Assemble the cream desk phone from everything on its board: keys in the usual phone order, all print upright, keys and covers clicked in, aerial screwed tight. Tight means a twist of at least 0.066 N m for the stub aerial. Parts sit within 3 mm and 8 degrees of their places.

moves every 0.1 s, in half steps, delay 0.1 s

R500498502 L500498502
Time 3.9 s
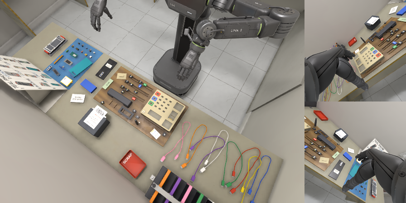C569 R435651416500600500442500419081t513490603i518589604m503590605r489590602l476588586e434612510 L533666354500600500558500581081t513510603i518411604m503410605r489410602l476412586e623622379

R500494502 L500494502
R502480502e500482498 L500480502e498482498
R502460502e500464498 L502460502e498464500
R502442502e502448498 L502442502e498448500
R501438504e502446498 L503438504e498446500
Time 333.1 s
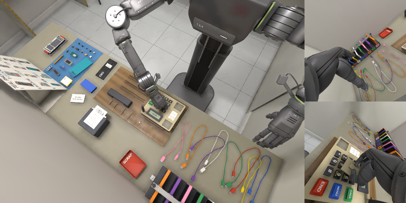C569 R507710324499600501570501428004t515527590i515550592m505537553r491535547l482535543e460630396 L586631275500600500559500581081t513510603i518411604m503410605r489410602l476412586e670607313

R574500444500474498500
R548506464498484498500
R527512480498490500500
hold
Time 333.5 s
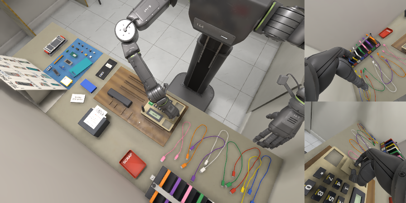C569 R520710313500600501580501440004t515527590i515550592m505537553r491535547l482535543e469635383 L586631275500600500559500581081t513510603i518411604m503410605r489410602l476412586e670607313

R504506499
hold
hold
hold
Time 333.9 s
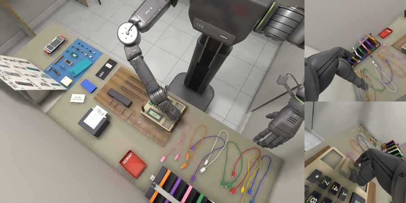C569 R523712311499600500582501443004t515527590i515550592m505537553r491535547l482535543e471637381 L586631275500600500559500581081t513510603i518411604m503410605r489410602l476412586e670607313

hold
hold
R499498504
R497498505
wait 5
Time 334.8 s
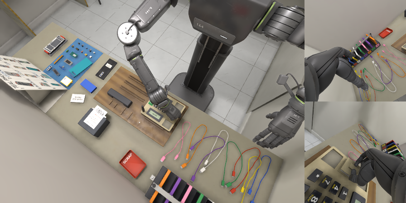C569 R522712311499600500582501443004t515527590i515550592m505537553r491535547l482535543e470637382 L586631275500600500559500581081t513510603i518411604m503410605r489410602l476412586e670607313

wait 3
R500506502502500498500
R500514502503498495500
R500516502
R500514502
R500510502500500498500e505504497
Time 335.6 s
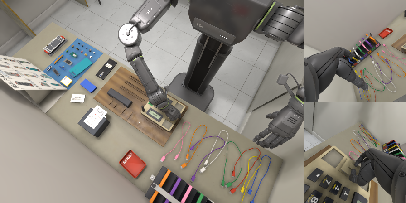C569 R522714311501600502582500443004t515527590i515550592m505537553r491535547l482535543e471639382 L586631275500600500559500581081t513510603i518411604m503410605r489410602l476412586e670607313

Rt500505498i501494497r500501500
Rt500502499i500498499
Rt500499500i500501500r500499500
Rt500498500i500502500r500499500
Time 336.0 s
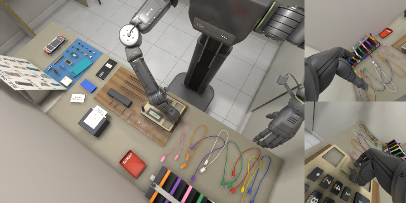C569 R522715311502600502583499443004t515527590i515550592m505537553r491535547l482535543e472639381 L586631275500600500559500581081t513510603i518411604m503410605r489410602l476412586e670607313

Rt500497500i500503500
Rt500497500i500503500
Ri499504500m500499504r500500502l500499503
Rm500499506r500499505
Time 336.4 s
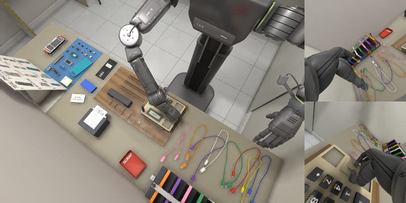C569 R522715311502600502582499443008t515525590i515552592m505537553r491535547l482535543e472639381 L586631275500600500559500581081t513510603i518411604m503410605r489410602l476412586e670607313

Rm500499507r500499504l501498503
R501492504m500500505l501499503
R501484504r500500502l501499503
R498478502498500502500m500501502
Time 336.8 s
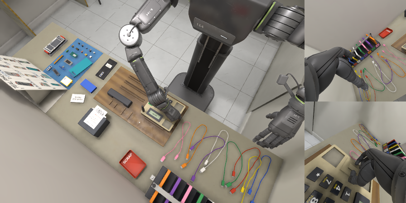C569 R522715311502600502582499443010t515523590i514555592m505536560r492534552l482533547e472639381 L586631275500600500559500581081t513510603i518411604m503410605r489410602l476412586e670607313

R498478502496502503500r500500502
R498484502m500500501r500500502l500500501
Rl500500501
R500496502498500500500
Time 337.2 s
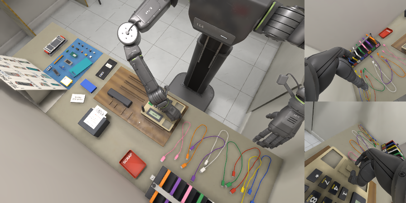C569 R522712311501600501582500443010t515523590i514556592m506537562r492534554l482533549e471636381 L586631275500600500559500581081t513510603i518411604m503410605r489410602l476412586e670607313

hold
hold
hold
R499512504500500502500
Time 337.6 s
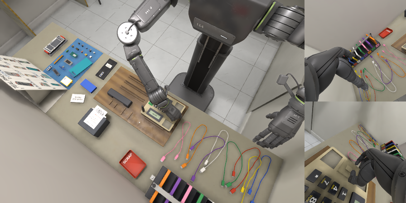C569 R522712311501600500582499443010t515523590i514556592m506536562r492534555l482533550e470636382 L586631275500600500559500581081t513510603i518411604m503410605r489410602l476412586e670607313

R499524504
R499532504
R498534502
R498534502
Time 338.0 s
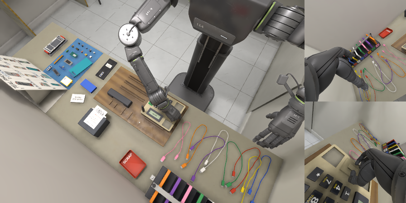C569 R522715311500600500582500443010t515523590i514556592m506536562r492534555l482533550e471638381 L586631275500600500559500581081t513510603i518411604m503410605r489410602l476412586e670607313

R500534502
R499530504
R499526504
R499506504t500501501i500500501
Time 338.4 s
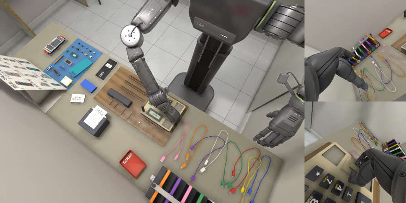C569 R522718311500600499582500443009t515524589i515555589m506536562r492534555l482533550e473640381 L586630276500600500559500581081t513510603i518411604m503410605r489410602l476412586e670606313

R499486506t500503501i500498501m500500498r500500499l500500499e490482500
R499470504t500506500i500495500m500500497r500500497l501500498
R499458504
R499462506t500497501i500503501m500500502r500500502l500500501
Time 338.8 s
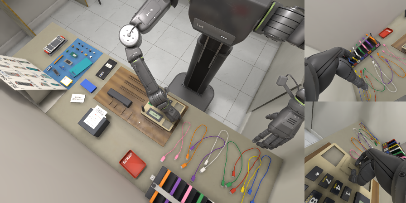C569 R522716310500600500582500443005t515527589i515552590m506537560r492534553l482533549e472639381 L586631275500600500559500581081t513510603i518411604m503410605r489410602l476412586e670607313

Rm500500502r500500502
hold
Rm500500501r500500501
hold
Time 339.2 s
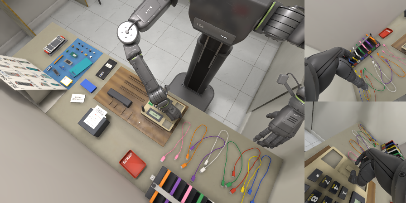C569 R522712311500600500582500443010t515524590i515556591m506536562r492533555l482533550e470636381 L586631275500600500559500581081t513510603i518411604m503410605r489410602l476412586e670607313

hold
R501492504t499494500i499506500
R499484504500504500500t498488501i498511501
R497472505500510500500t498484504i498515504
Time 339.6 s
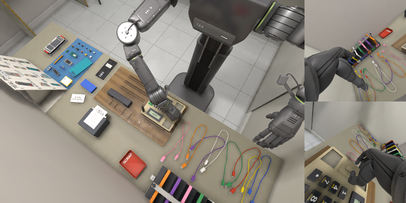C569 R522711311500600500582500443015t514520590i514559591m506536562r492533555l482533550e470636381 L586631275500600500559500581081t513510603i518411604m503410605r489410602l476412586e670607313

R493458506500518500500t499485508i499513508
R480436510500528500500i499510507
R460418516500540500500i500505504e457424529
R428410529500552500500t500497501e444420556
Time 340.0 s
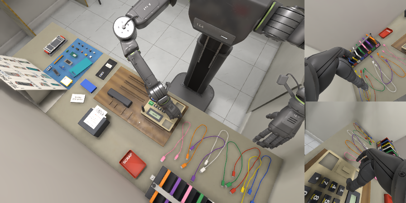C569 R520704312499600500575501434040t513504598i512576599m506536562r492533555l482533550e467630383 L586631275500600500559500581081t513510603i518411604m503410605r489410602l476412586e670607313

R402414539500560498500
R381430549500566498500
R368446554500568498500
R360464555500568500500
